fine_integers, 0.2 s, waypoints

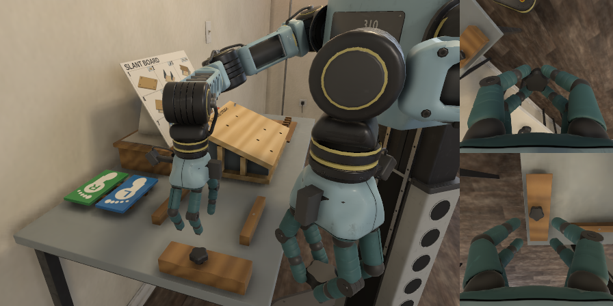R 466 58 152, -1 0 -100, -58 -81 1, 44, tips 19 -30 131, 19 30 131, -19 30 131, -19 -30 131. L 370 317 237, 0 0 -100, -30 95 0, 13, tips 19 14 129, 19 -15 130, -19 -14 130, -19 15 130. Base. Camera 539 522 499, -26 -87 -42, -96 29 0
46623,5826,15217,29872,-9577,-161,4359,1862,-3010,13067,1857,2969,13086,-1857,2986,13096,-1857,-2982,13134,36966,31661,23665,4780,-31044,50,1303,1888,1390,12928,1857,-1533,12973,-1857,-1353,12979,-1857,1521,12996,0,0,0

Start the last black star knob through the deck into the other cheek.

46542,5695,9242,29898,-9652,-45,4406,1862,-3028,13070,1857,3003,13091,-1857,2972,13098,-1857,-3054,13100,36941,31677,23668,4779,-31045,54,0,1807,223,12439,1857,554,11983,-1857,543,12079,-1857,-650,11999,-5,11,4
